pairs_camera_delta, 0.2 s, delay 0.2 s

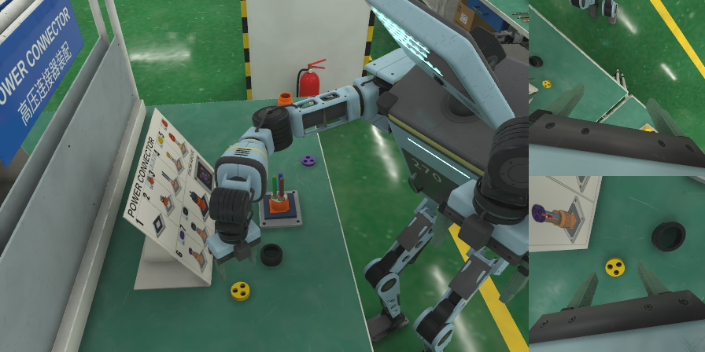R -64 215 998, 3 75 67, 83 -39 40, 70. L 307 131 627, 3 75 66, 54 54 -64, 110. Base. Camera 898, -3 -75 -66

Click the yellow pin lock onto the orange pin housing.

R: position x=-7 y=+23 z=-6 rotation rx=-0.4 ry=+0.6 rz=+1.0 | L: position x=+0 y=+0 z=+0 | base forward=+0 left=+0 turn_left=+0.0
